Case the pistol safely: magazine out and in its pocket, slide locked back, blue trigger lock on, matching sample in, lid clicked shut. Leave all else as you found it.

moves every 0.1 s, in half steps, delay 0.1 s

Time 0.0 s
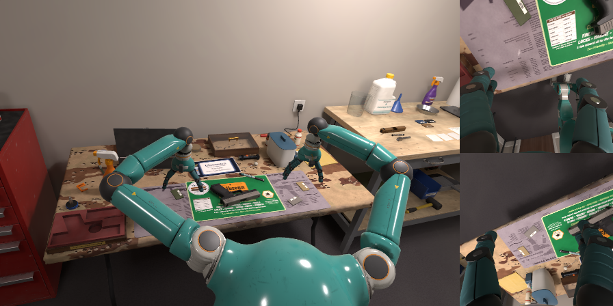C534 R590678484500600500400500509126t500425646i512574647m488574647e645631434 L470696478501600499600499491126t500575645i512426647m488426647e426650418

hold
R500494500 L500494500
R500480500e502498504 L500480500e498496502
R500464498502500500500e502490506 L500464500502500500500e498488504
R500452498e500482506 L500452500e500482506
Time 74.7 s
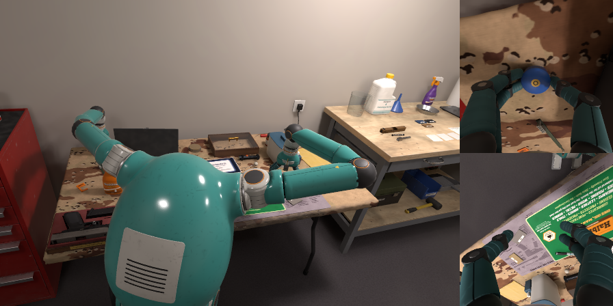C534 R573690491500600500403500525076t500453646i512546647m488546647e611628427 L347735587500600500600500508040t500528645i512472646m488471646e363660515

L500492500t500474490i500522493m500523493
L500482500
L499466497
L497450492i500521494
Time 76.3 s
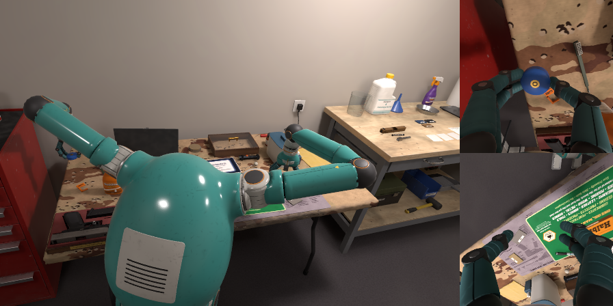C534 R573690491500600500403500525076t500453646i512546647m488546647e611628427 L328711536500600500599500513037t500527644i512473646m488472646e350615471

L463496402498494499500
L463494402498494499500
L463494402498494499500
L462496399498494499500
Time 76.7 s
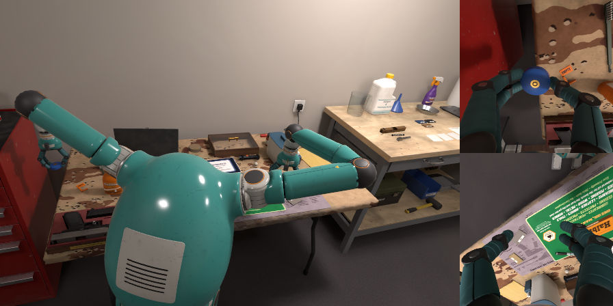C534 R573690491500600500403500525076t500453646i512546647m488546647e611628427 L320710514500600500598500518037t500527644i512473646m488472646e353608460

L470496424500496500500
L487498464
L498500495
hold
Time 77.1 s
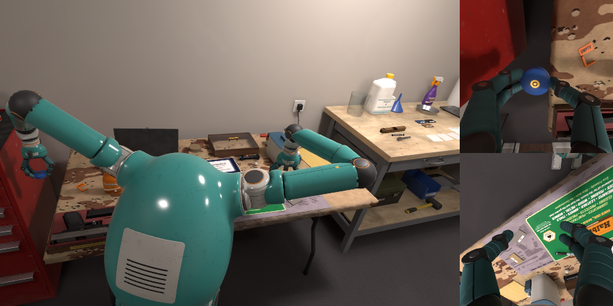C534 R573690491500600500403500525076t500453646i512546647m488546647e611628427 L315709501500600500598500520037t500527644i512473646m488472646e354606455

hold
B500499500
B500497501
B500494502
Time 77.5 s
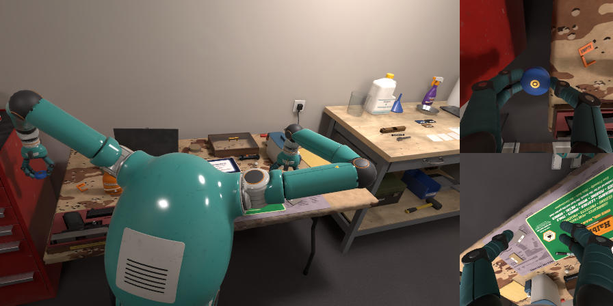C534 R573690491500600500403500525076t500453646i512546647m488546647e612628427 L315710502500600500598500520037t500527644i512473646m488472646e355606455

B500491503
B500489504
L501498498 B500486505
B500483506
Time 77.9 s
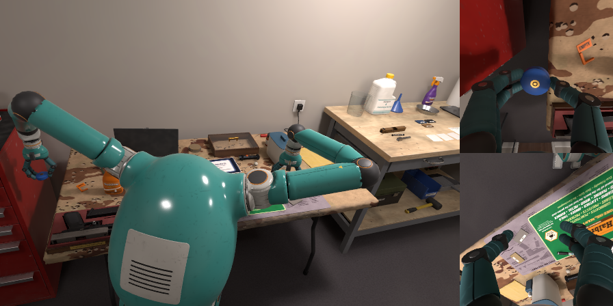C534 R576690491500600500403500524076t500453646i512546647m488546647e615628427 L318710499500600500598500521037t500527644i512473646m488472646e357607454

Lt500475491i500522493 B500480507
B500477507
B499475508
B499473509
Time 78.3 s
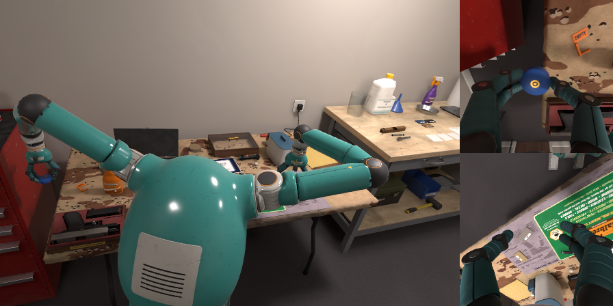C534 R584690491500600500402501522076t500453646i512546647m488546647e626628428 L325710493500600500597500523037t500527644i512473646m488472646e368606448

B500471510
B500469511
B500467511
B500466511
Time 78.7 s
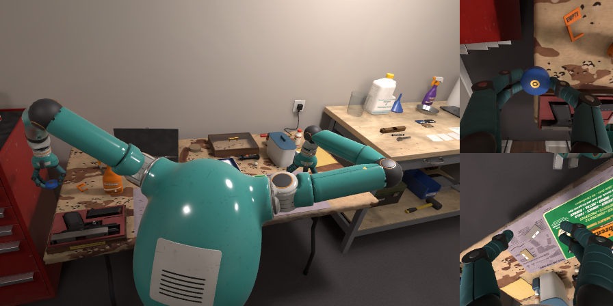C534 R593690491500600500402501519076t500453646i512546647m488546647e635628429 L334710486500600500597500526037t500527644i512473646m488472646e376606442

B500464512
B500463513
B500463513
B500462513
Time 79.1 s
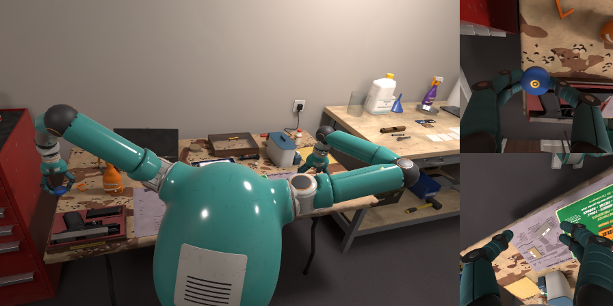C534 R607690492500600500401500515076t500453646i512546647m488546647e653628432 L349709476500600500596500530037t500527644i512473646m488472646e395606433

B500461513
B500461513
B500460513
B500460513
